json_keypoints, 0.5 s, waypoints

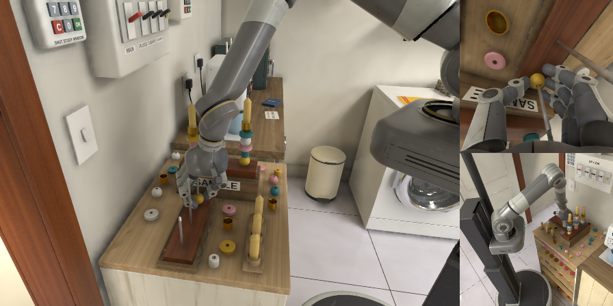R 501 349 61, 22 6 -97, 40 90 14, 26, tips 0 -23 175, 30 20 177, 0 26 178, -30 20 177. Base. Camera -44 728 564, 65 -59 -48, -66 -75 2
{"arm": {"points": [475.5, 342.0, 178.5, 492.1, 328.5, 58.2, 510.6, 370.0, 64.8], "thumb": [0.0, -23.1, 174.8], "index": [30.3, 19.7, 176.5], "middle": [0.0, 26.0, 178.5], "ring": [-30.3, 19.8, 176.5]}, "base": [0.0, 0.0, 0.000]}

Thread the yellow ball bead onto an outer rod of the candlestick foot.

{"arm": {"points": [475.5, 341.9, 176.1, 495.5, 335.5, 56.9, 507.8, 363.4, 61.5], "thumb": [0.0, -18.9, 174.1], "index": [30.3, 19.2, 176.6], "middle": [0.0, 17.2, 175.9], "ring": [-30.3, 19.2, 176.6]}}
